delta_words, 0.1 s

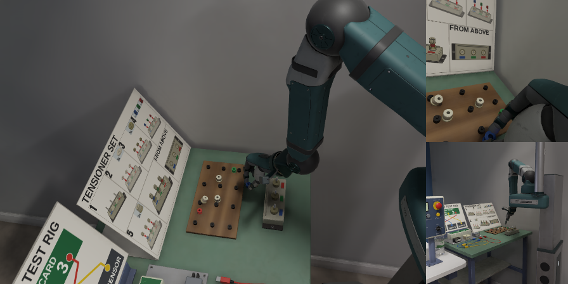R 51 865 604, -29 95 -13, -42 0 91, 2, tips 15 34 124, 16 59 125, 7 44 66. Camera 1824, -5 75 66, 100 6 0

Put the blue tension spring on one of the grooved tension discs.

R right 36 up 13 near 31 tipaway 0 close 2t502510497i502490497m500500498
